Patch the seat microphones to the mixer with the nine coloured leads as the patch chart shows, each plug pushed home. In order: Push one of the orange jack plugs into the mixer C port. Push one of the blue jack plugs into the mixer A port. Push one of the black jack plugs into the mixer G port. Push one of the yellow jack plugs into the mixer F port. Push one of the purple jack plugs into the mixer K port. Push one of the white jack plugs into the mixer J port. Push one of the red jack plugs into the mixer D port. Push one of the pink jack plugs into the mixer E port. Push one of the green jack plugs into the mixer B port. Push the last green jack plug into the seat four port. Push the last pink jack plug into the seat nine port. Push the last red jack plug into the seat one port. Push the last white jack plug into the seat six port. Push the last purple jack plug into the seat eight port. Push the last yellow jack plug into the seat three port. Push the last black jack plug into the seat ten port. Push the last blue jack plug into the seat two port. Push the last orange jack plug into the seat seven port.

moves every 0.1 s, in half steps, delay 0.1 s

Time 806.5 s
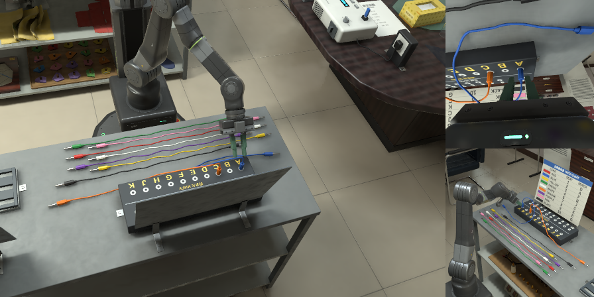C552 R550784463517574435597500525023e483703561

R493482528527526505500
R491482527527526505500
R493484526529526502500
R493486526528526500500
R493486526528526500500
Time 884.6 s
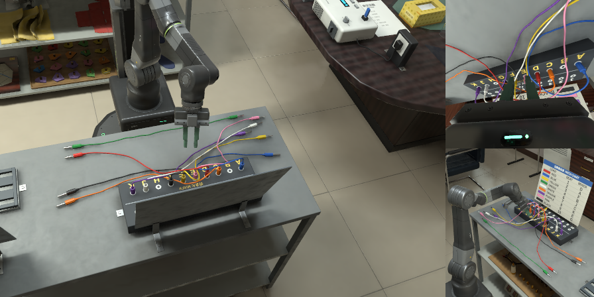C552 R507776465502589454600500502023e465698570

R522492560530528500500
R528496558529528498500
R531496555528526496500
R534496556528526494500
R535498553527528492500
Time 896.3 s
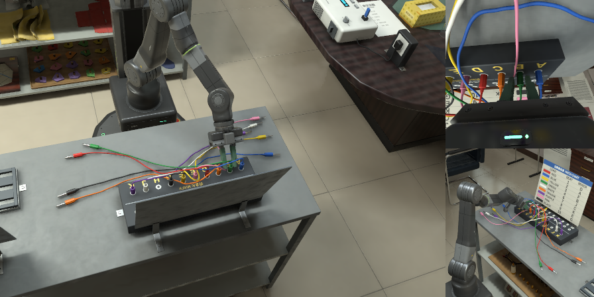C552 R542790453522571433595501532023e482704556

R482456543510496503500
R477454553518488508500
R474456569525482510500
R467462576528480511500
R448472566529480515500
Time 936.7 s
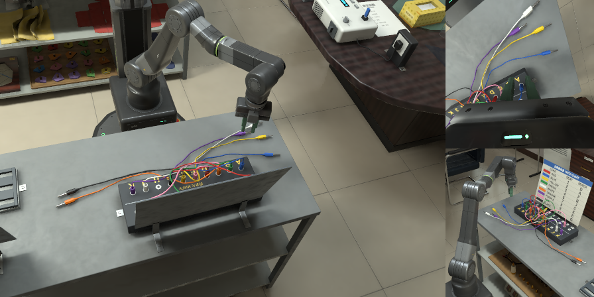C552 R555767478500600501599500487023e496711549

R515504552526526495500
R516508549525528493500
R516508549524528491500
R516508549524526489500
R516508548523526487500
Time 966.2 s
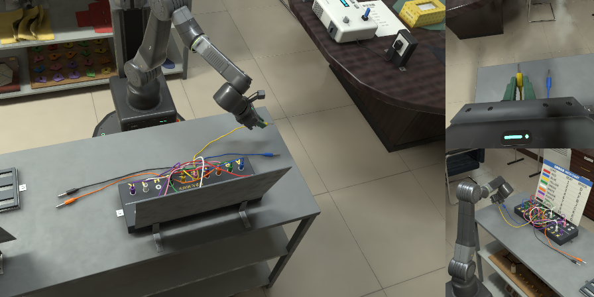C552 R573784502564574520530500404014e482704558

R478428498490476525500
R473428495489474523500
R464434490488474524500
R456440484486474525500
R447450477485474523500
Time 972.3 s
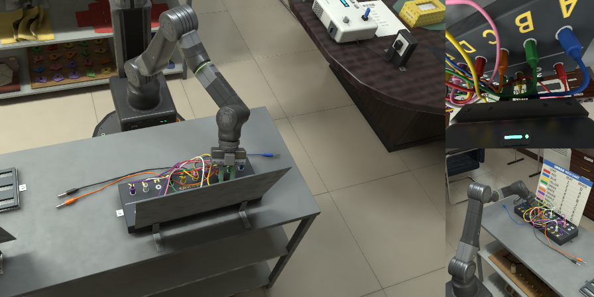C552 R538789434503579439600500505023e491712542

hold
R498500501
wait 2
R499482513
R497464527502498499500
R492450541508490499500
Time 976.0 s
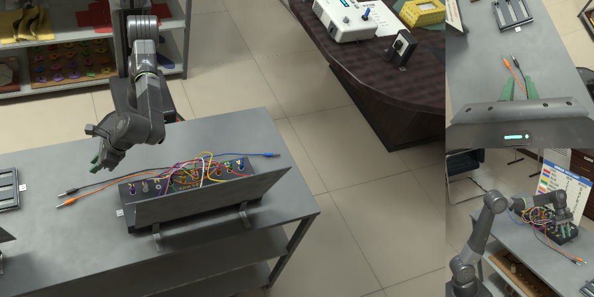C552 R430774435443582495491499600023e463712528

R430528483492470524500
R439540486492470524500
R453552490491470522500
R475558495492474518500
R491558499492480514500
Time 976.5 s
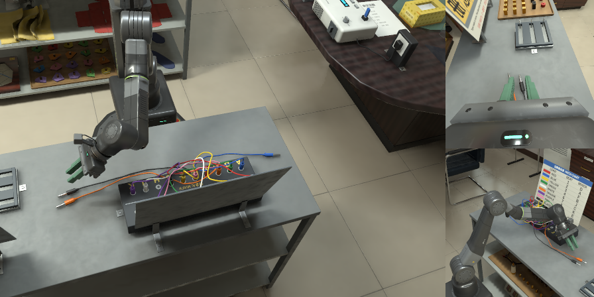C552 R413784430431567474464499593023e458711530

R500548500494488507500
R501534502
R500516504
hold
R501498502
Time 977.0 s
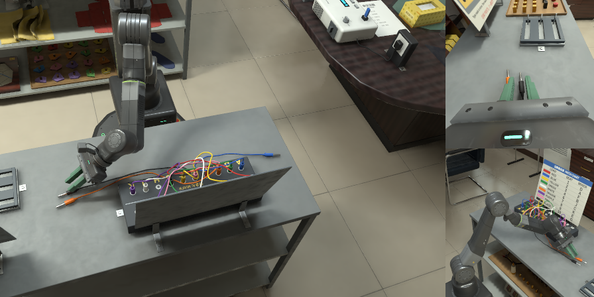C552 R411795430430562465455500589023e456712528

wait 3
R503498501
hold
R503500503
hold
R501498502
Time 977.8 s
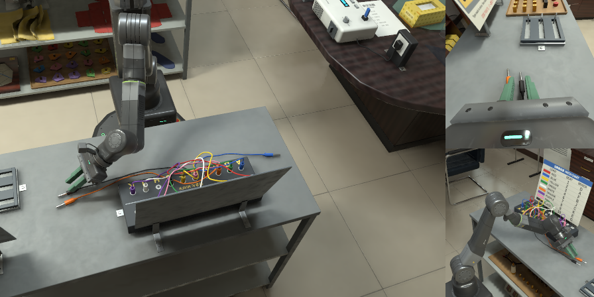C552 R412795430430562465455500589023e457712528

hold
R500506504500498500500
R500520506500494500500
R498530507500494500500
R500532504500496500500
R501526504
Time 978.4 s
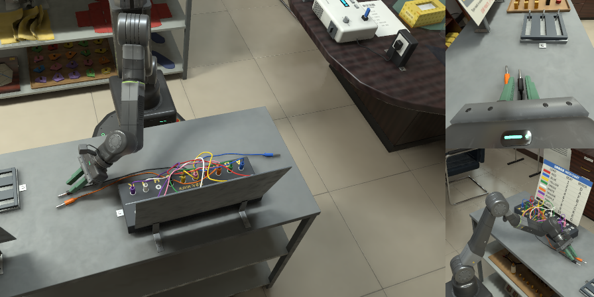C552 R412799431431562463452500588023e456712528

R501518504
R501510502
hold
hold
R501498502500500500477
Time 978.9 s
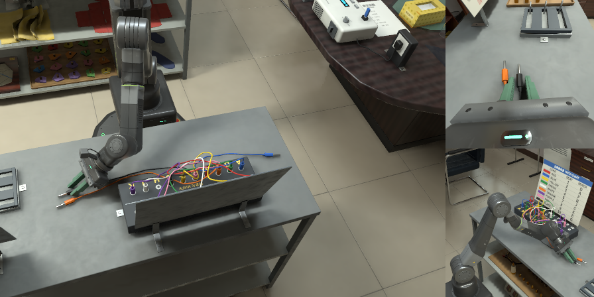C552 R412804431431562462452500588023e456714526

hold
hold
hold
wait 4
R501480504
R504460505
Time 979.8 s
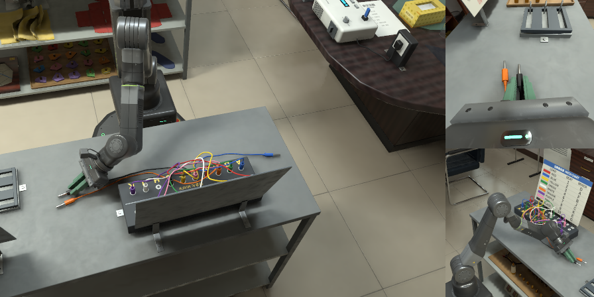C552 R412804431431562462452500588014e456714526

R505444507502506495500
R505438507506514487500
R505434509508520482500
R506434511511524477500
R507434512510526475500
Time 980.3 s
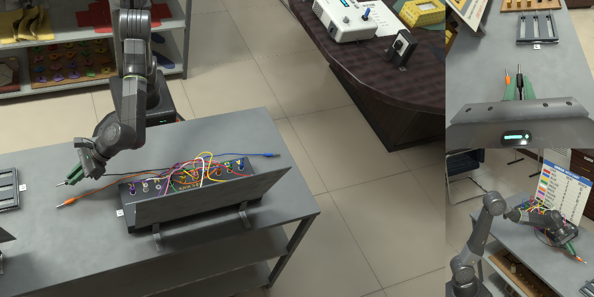C552 R413789433434570473462500592014e457710531

R509434512509526473500
R511434513507526474500
R513436517507524474500
R518438519505524473500
R523438521503526473500
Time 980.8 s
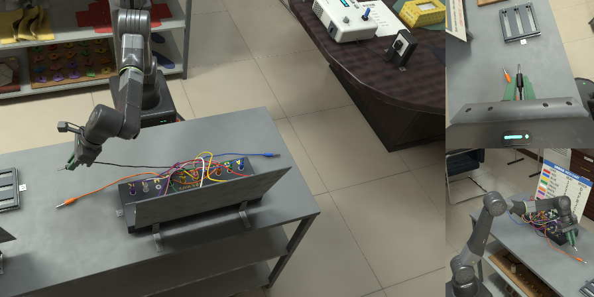C552 R416771436450586492484500599014e456710531

R529442526503526473500
R537450531503526473500
R546458536500526472500
R553466538498526473500
R560474529497526474500
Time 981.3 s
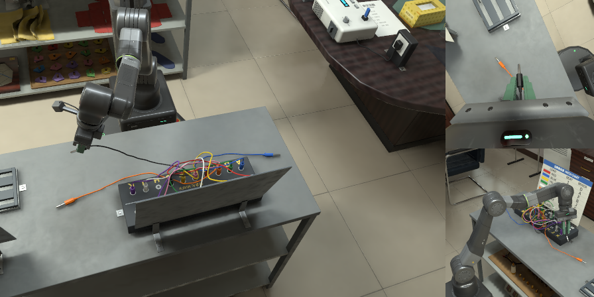C552 R426758443473596502508500600014e455710532

R566480516496526472500
R567484496494526472500
R564488478492526473500
R559494463492526473500
R553496453490526474500
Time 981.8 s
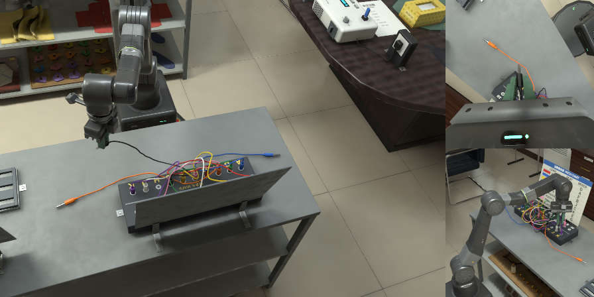C552 R443754443498600500532500595014e456709534

R548498446488526474500
R546498445487524475500
R545500443487524475500
R545500443485526476500
R544502441483526477500
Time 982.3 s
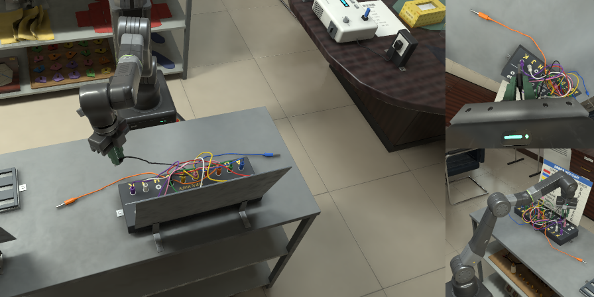C552 R456754427519597488553500585014e457714526

R542502442481526477500
R542508442481526477500
R539518443482526479500
R530538455480526480500
R522556468479526482500
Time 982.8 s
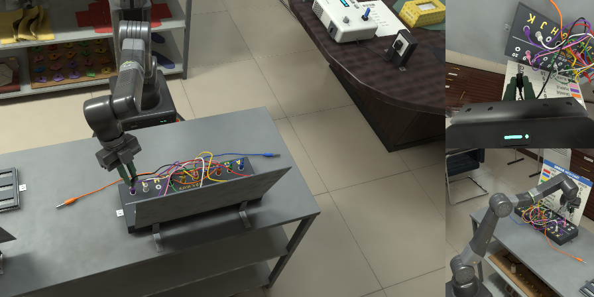C552 R467757411533588467572500570014e457715523

R512564485477524485500
R505570496481520488500
R500570504489512493500
R496564508
R497550510
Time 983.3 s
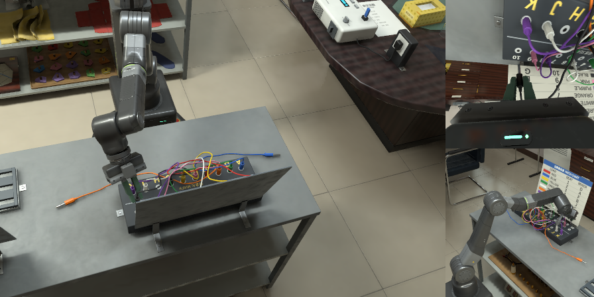C552 R469775408535578449582500557014e458711530

R497534510
R498516507
hold
hold
hold
R500502504
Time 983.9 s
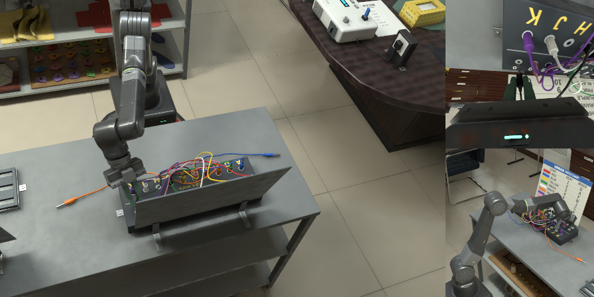C552 R468782410535578449582500557014e457711530

R500506504
R500506504
R501508502
R501514502
R501522502
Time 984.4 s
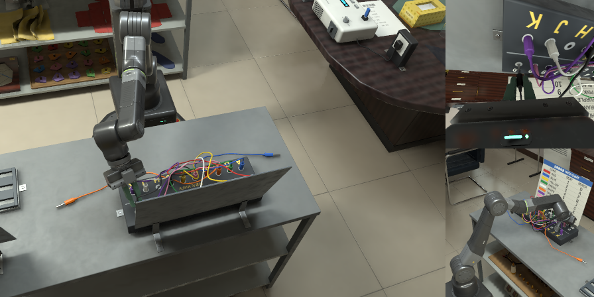C552 R468784410535578449582500557014e457711530

R501528502
R501532502
R501536502502500499500
R501538502
R501534502
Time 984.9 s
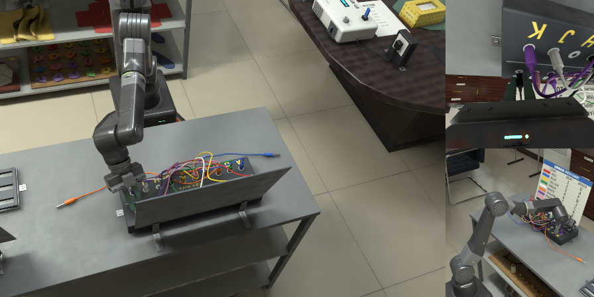C552 R468790410536577448582500557014e457712528

R501516504
R501506504
R501496504
R501494504
hold
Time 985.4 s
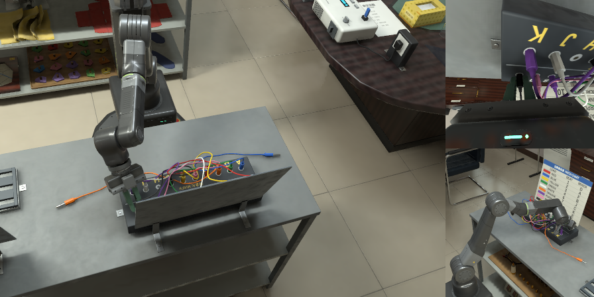C552 R468791410536578449582500557014e457712528

hold
R501494504500500500510
R501494502500500500509
hold
hold
hold
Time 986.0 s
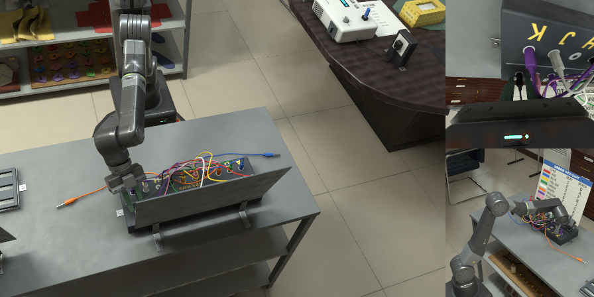C552 R468790410535578449582500557023e457712528

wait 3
R492482514
R486466525500502500500
R480450537506510504500
R479446546514520508500
R482442556517528511500
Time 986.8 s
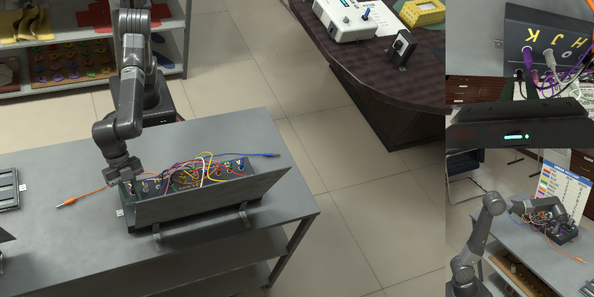C552 R466784414533580449584500554023e457709533

R486444561519530512500
R498448565521530509500
R513456563522532509500
R536468561524532508500
R555480556524530506500
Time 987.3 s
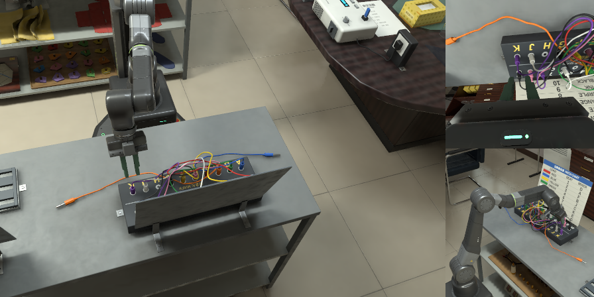C552 R464770430513590458596500529023e460704546

R567488550523530504500
R572494546522532502500
R575498542524532502500
R575498541523530500500
R575500536523530498500
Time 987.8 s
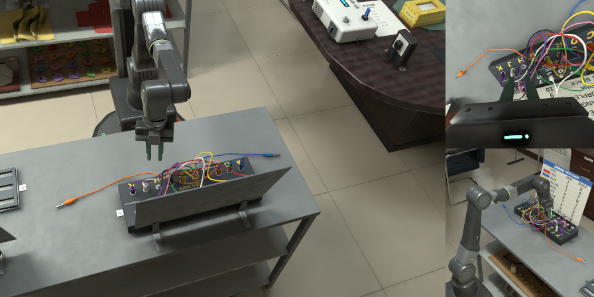C552 R481767443500597477600500500023e467704548

R575502536524530495500
R577502535524530495500
R576502533523530494500
R576504533522530492500
R574504532522530492500
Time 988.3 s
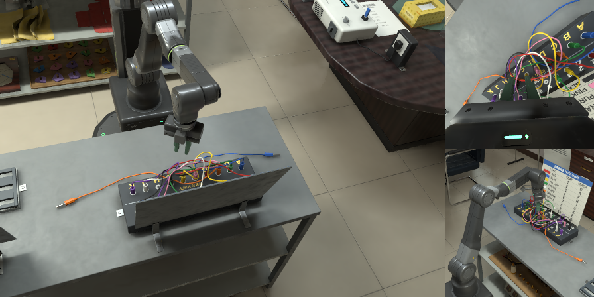C552 R502767452499600498596500472023e476708542

R576504532522530490500
R577504529519530489500
R575506530519530489500
R575506530520530486500
R575506530520532484500
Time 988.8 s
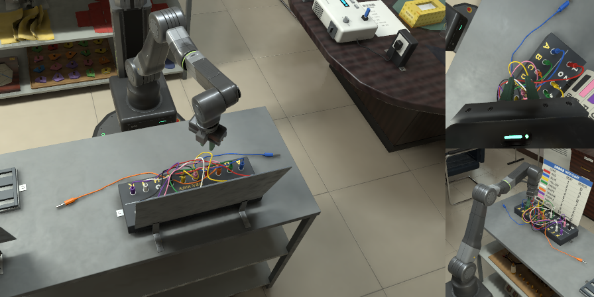C552 R523769460510598516584500446023e483712537

R574504528517532483500
R574506528515530484500
R574508528515530484500
R574510528515530482500
R574508528514532480500
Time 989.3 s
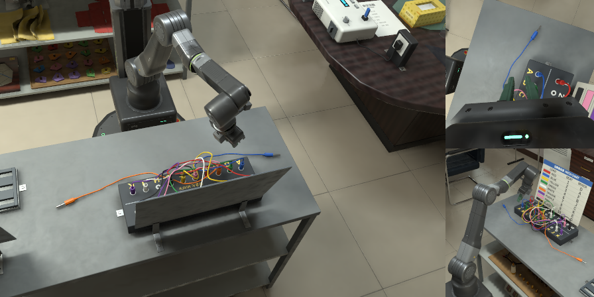C552 R544771467529592526565501424023e486713537

R572508529511532479500
R572512527511530479500
R572514527509530478500
R572516527509532478500
R568520528507532478500
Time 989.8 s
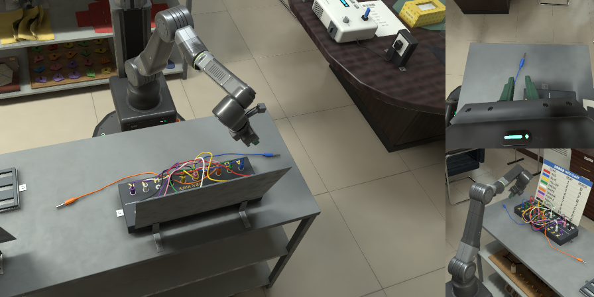C552 R564775474553581524541500409023e487711541

R565528525506532476500
R557540521504530475500
R545550517502530478500
R525556510501526480500
R508556504501520485500
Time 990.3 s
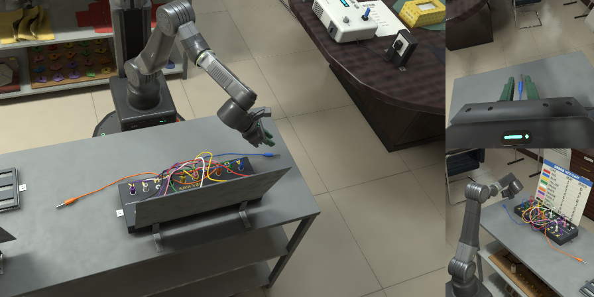C552 R581784480573567511514501401023e488709546

R497548499499512492500
R496534501
R496516501
R498504501
hold
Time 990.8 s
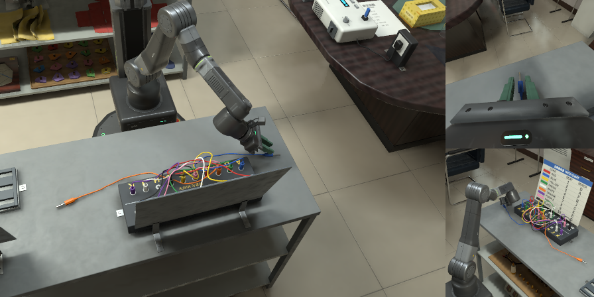C552 R582795481579562503504500400023e489710545

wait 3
R496498501
hold
R496496501
hold
hold
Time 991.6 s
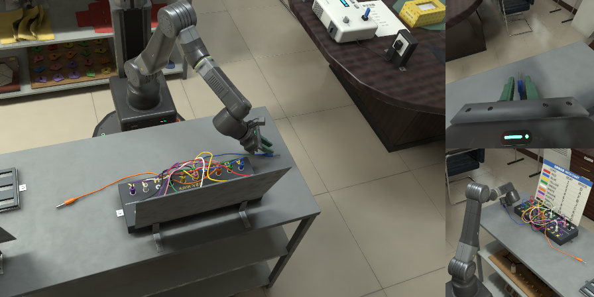C552 R582795481579562503504500400023e489710545

R496514501500498500500
R494530502
R496534501
R498528501
R498522501
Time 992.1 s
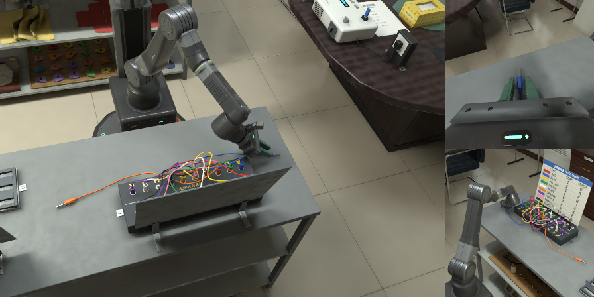C552 R581801481578562504505500400023e490711543

R499514503
R499504503
hold
hold
R498500501500500500477
hold
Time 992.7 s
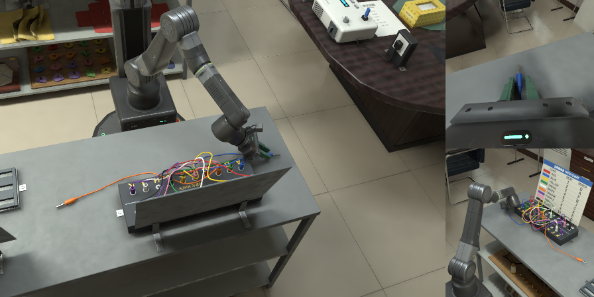C552 R581804481578562504505500400023e492712542

R498498501501500497500
hold
hold
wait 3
R496482501
R494462502500500500500
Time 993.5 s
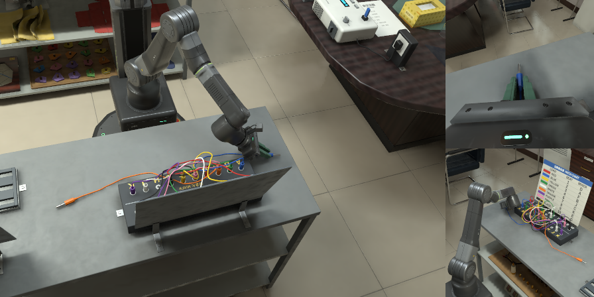C552 R581804481578562504505499400014e492712542

R493442503500494506500
R491434503499486513500
R491432505497478520500
R489434506496474525500
R488436507495474527500
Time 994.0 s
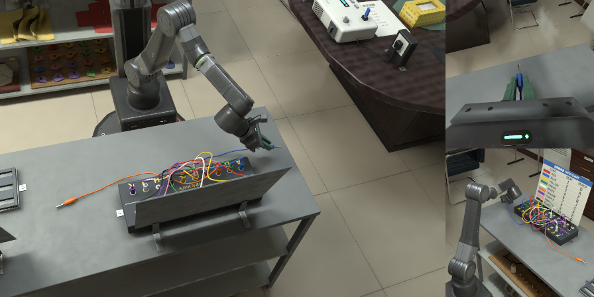C552 R580790481572569510515500401014e489710546

R485434506493474526500
R484434508491472527500
R479436508491472527500
R473438508490472525500
R467438510488472524500
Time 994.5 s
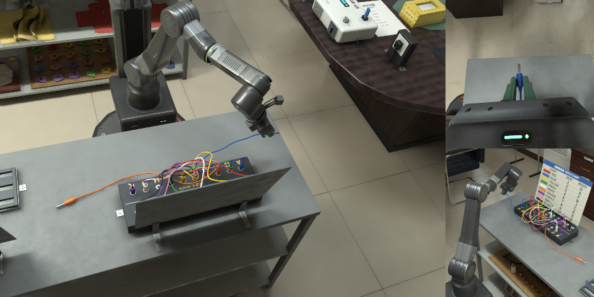C552 R576773483548585520539500408014e492711546

R461444510487472522500
R451450512487474522500
R441460513485474523500
R434466512483472523500
R432474500482472521500
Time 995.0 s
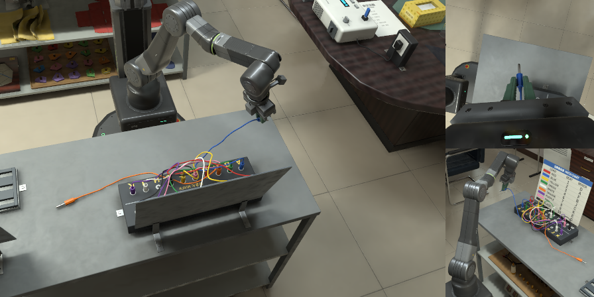C552 R564759485524595518560500420014e493710548

R434480484482472520500
R447484462479472518500
R463488446479474518500
R478494434479474518500
R489498430478472517500
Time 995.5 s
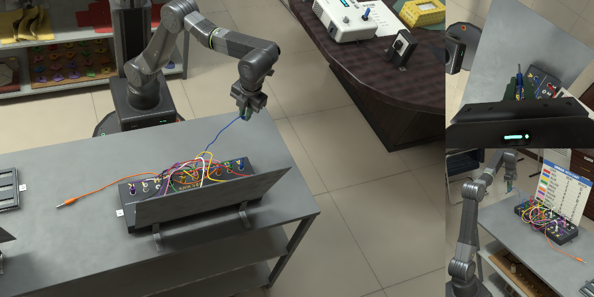C552 R550754479503600504579500438014e492710549

R494500427475472513500
R497500429474474512500
R499500428474474512500
R500500425472474510500
R500502425473472508500
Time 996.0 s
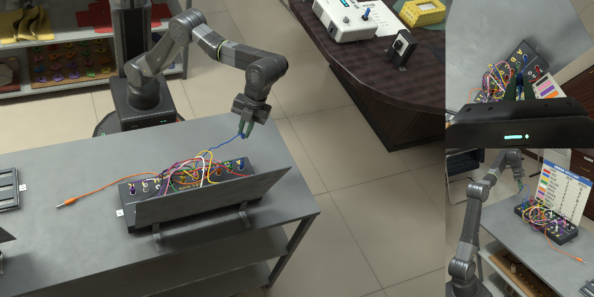C552 R548754459491598482592501460014e499716542

R499500428473472508500
R501508427472474506500
R502516431472474504500
R501536444472472504500
R499554464471472502500
